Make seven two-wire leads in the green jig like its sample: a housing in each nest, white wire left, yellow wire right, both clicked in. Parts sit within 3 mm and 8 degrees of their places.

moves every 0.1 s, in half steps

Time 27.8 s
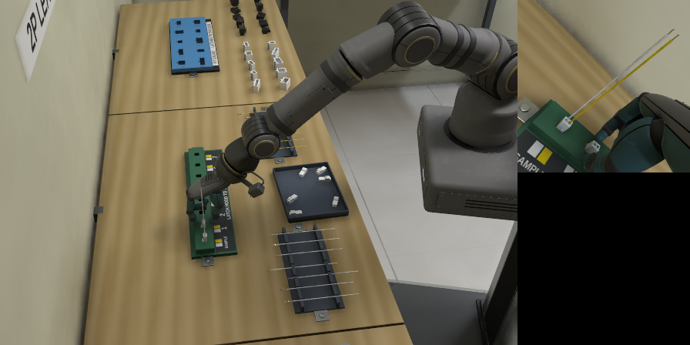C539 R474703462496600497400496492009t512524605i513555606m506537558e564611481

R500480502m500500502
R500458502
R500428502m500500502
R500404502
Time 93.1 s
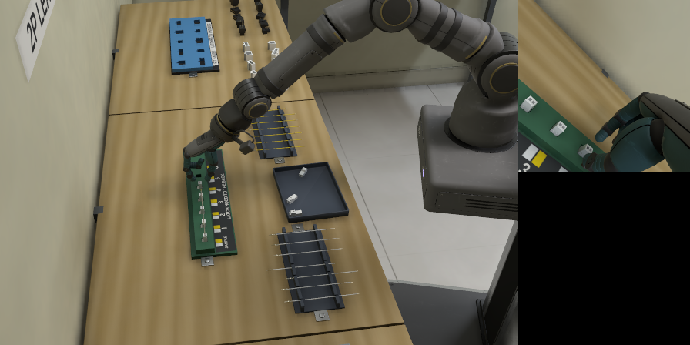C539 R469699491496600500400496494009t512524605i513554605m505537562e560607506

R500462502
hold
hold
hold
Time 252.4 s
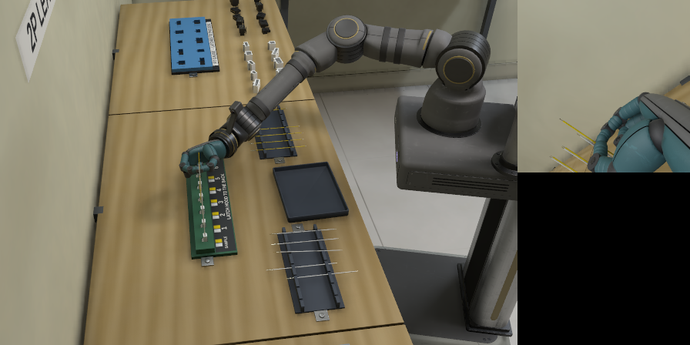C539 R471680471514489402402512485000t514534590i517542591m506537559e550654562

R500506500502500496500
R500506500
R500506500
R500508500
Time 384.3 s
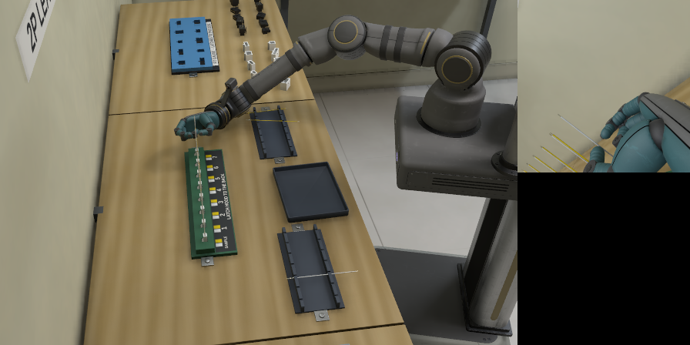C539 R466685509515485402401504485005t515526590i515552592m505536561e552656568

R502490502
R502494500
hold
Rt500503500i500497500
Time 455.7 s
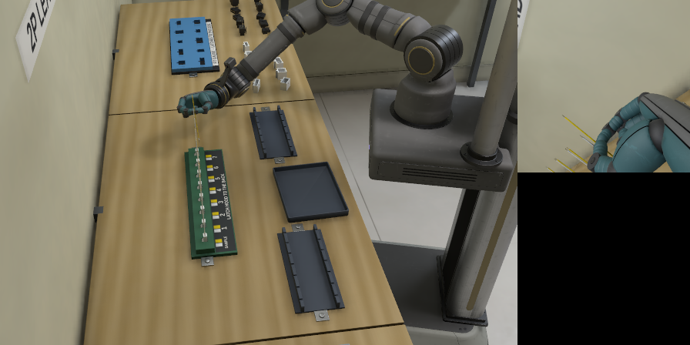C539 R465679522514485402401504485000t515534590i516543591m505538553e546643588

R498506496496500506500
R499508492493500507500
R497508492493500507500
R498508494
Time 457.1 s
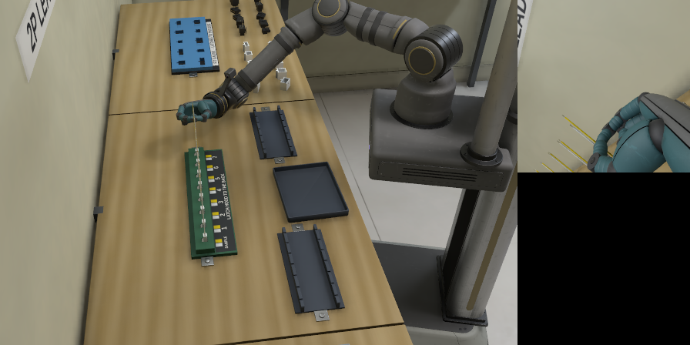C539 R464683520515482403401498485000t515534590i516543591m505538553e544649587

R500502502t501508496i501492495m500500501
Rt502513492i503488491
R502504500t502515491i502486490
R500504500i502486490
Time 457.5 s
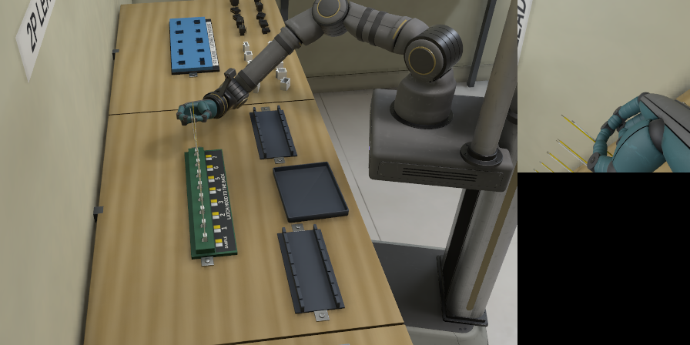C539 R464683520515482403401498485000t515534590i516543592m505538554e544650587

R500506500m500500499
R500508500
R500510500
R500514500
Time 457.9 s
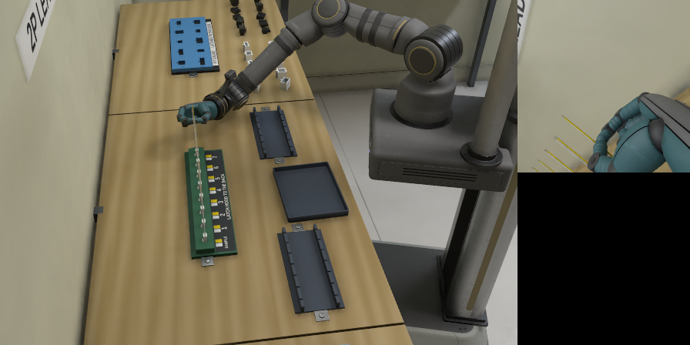C539 R464684520515482403401498485000t515534591i516543592m505538553e544650587

R500516500
R502518500
hold
R500510500
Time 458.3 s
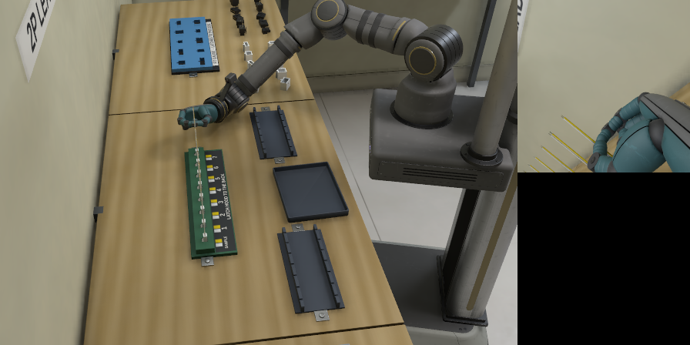C539 R464686520515482403401498485000t515534591i516542592m505538553e544652587

hold
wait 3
R500504500t501508495i502493495
R500500500t499500500i500499500
Rt500499500i500501500
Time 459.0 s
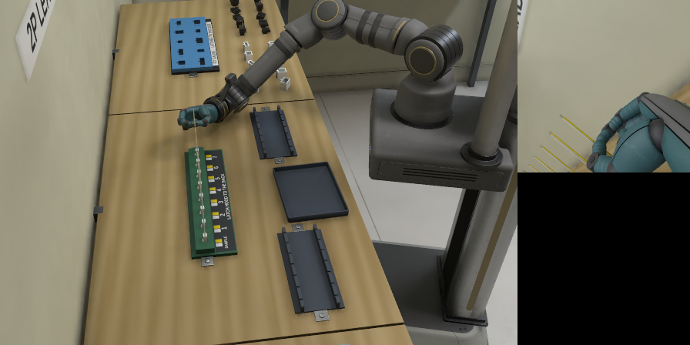C539 R464686520515482403401498485000t515534591i516542592m505538553e544652587

R500498502t500498500i500502500
R501496510t500497500i500503500
R504494522t500498500i500503500m500500502
R513488541t500493500i499508500m500499506
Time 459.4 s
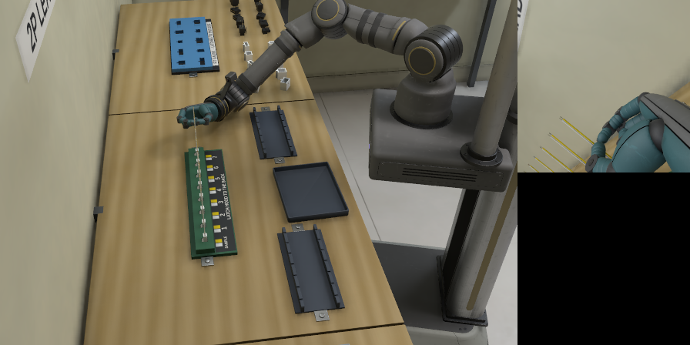C539 R464686522515482403401499485000t515531591i516546592m505538554e544651587

R524478556t499489500i498512500m500498506
R541462563t498485500i498516499m500499506
R557450567t498483500i498517499m500500504
R567442564t498484506i498517505m500501503
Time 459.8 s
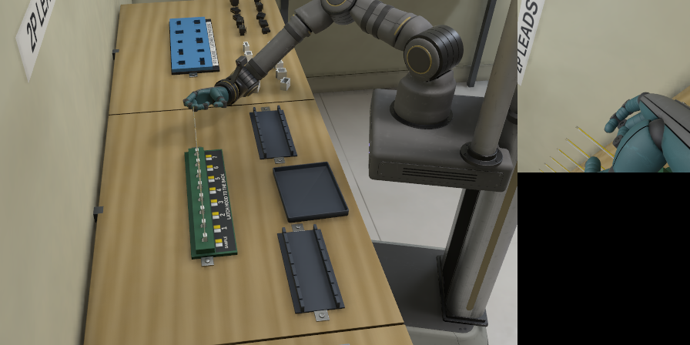C539 R472679533514482403401499486024t513513592i513565592m505536561e550645594

R569444560t499484510i499517511
R556454547t500483512i500517512
R539468533t501483507i501513507
R519482518t500489501
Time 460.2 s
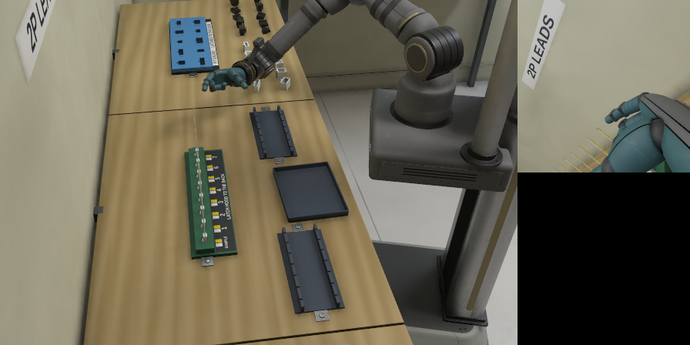C539 R481672540514483403401499486057t513492604i513587605m505537562e560635599

R507492507i500504499
Ri500502499
hold
hold
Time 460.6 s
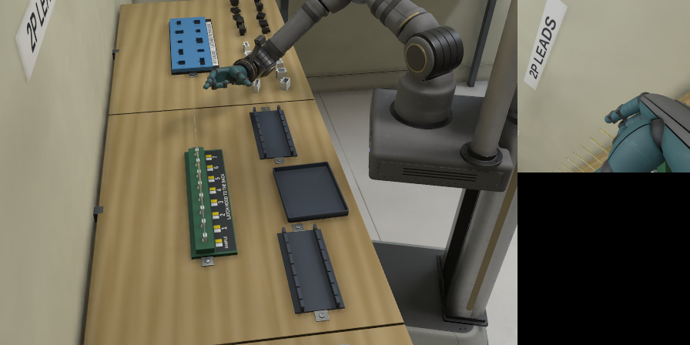C539 R482671541515482403401498485059t513490603i513586605m505537562e561634599

hold
hold
hold
hold
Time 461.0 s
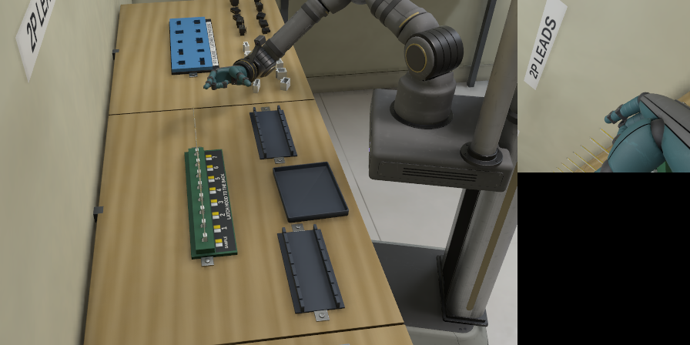C539 R481672541515482403401498485059t513489603i513586605m505537562e561634599

hold
hold
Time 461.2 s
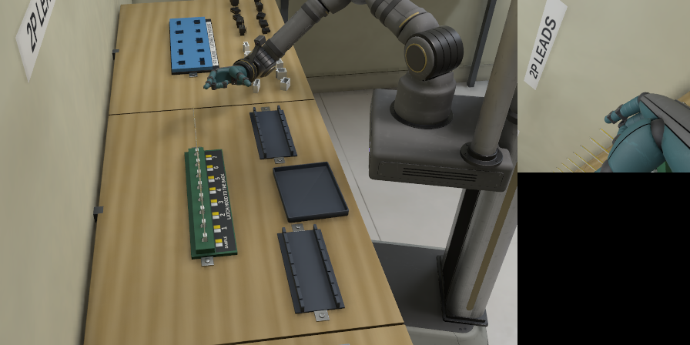C539 R481672541515482403401498485059t513489603i513586605m505537562e560634599

hold
hold
hold
hold
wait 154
done
